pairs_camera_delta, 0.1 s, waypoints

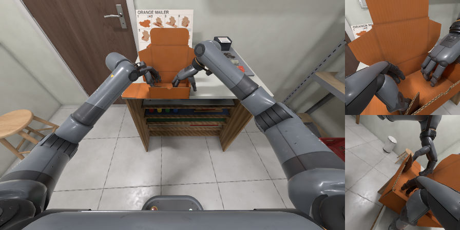R 69 -143 653, 8 59 80, -99 -2 12, 90, tips 17 -7 124, 28 100 125, 6 99 125, -17 100 121. L -86 -167 637, 47 58 67, -14 80 -59, 53, tips 18 -12 124, 27 -81 125, 6 -81 124, -16 -81 121. Base. Head 0 50. Camera 1228, 0 -65 -76

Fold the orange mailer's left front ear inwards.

R: position x=+0 y=+11 z=+14 rotation rx=-1.6 ry=+1.7 rz=-1.5 grip=+5 thumb thumb_x=-1 thumb_y=+0 thumb_z=+0 index index_x=+0 index_y=-1 index_z=+0 middle middle_x=+0 middle_y=+15 middle_z=-1 ring ring_x=+0 ring_y=+0 ring_z=+0 | L: position x=-16 y=-10 z=+5 rotation rx=+8.9 ry=+5.7 rz=-1.3 grip=+1 thumb thumb_x=+0 thumb_y=+1 thumb_z=+0 index index_x=+0 index_y=+0 index_z=+0 middle middle_x=+0 middle_y=+0 middle_z=+0 ring ring_x=+0 ring_y=+0 ring_z=+0 | base forward=+0 left=+0 turn_left=+0.0 | head pan=-1.1 tilt=+0.2
